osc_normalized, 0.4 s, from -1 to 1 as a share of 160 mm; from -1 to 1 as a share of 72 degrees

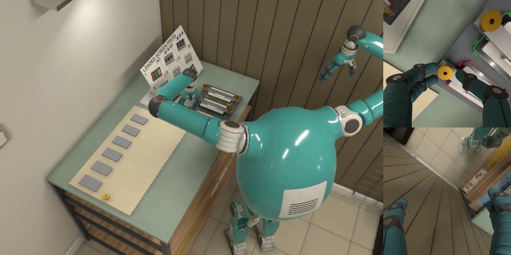R 267 -350 1153, 0 0 -100, 0 100 0, 126, tips 0 -75 146, 12 74 147, -12 74 147. L 488 286 861, 0 -1 -100, -9 -100 1, 28, tips 0 22 145, 12 -23 146, -12 -22 146. Base. Camera -711 571 2262, 60 -15 -79, -23 -97 0

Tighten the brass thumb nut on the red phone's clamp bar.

[0.000, 0.000, 0.000, 0.000, 0.000, 0.000, -1.00, 0.000, 0.000, 0.000, 0.000, 0.000, 0.000, 0.000, 0.000, 0.000, 0.013, 0.004, -0.002, 0.005, 0.002, 0.655, 0.56, 0.000, 0.000, 0.000, 0.000, 0.000, 0.000, 0.000, 0.000, 0.000, 0.000, 0.000, 0.000]
